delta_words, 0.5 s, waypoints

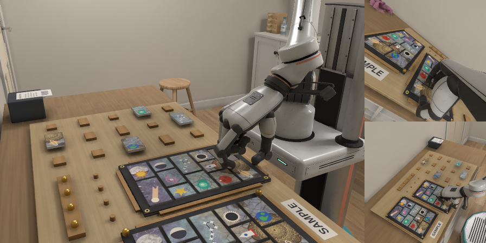R 142 409 689, -7 100 -2, -91 -8 -41, 28, tips 23 32 155, 23 101 157, 9 62 105, -14 57 94, -30 55 84. Base. Camera 442, 0 39 92, 100 0 0

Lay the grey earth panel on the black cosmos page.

R left 76 up 32 away 36 tipaway 1 tipleft 1 open 1t499498501i499501501m500500500r499501499l501499499 B500500500
